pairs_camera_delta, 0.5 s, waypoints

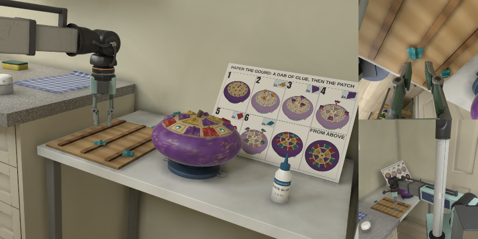R -228 3 1043, -7 96 28, 98 2 18, 24. Base. Camera 1215, 8 -95 -29

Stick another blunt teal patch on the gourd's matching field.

position x=-7 y=+8 z=+3 rotation rx=+0.2 ry=+0.8 rz=+1.1 | base forward=+0 left=+0 turn_left=+0.0
